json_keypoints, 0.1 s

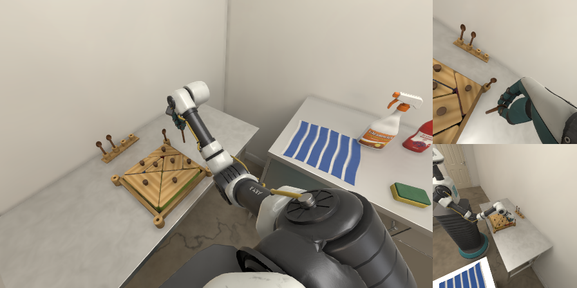R 603 -316 1028, 1 0 -100, 99 12 1, 0, tips 15 38 124, 24 53 126, 6 53 126, -10 43 56, -22 42 51. Base. Head -40 46. Camera 56 -56 1530, 53 -44 -72, -64 -77 0
{"arm": {"points": [602.7, -315.7, 1148.1, 593.4, -317.3, 1028.0, 613.4, -314.9, 1028.1], "thumb": [15.2, 38.0, 124.0], "index": [23.7, 52.7, 125.5], "middle": [6.4, 53.5, 125.6], "ring": [-9.8, 42.8, 55.6], "little": [-21.9, 41.6, 50.6]}, "base": [0.0, 0.0, 0.000], "head": [-0.698, 0.803]}

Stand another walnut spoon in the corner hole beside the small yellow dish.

{"arm": {"points": [541.8, -317.4, 1147.3, 531.7, -318.6, 1027.3, 551.7, -315.5, 1027.3], "thumb": [16.9, 47.1, 121.0], "index": [22.1, 46.7, 123.3], "middle": [5.8, 50.4, 123.6], "ring": [-10.0, 42.2, 55.8], "little": [-21.1, 40.7, 51.0]}, "base": [0.2, -0.1, 0.000]}
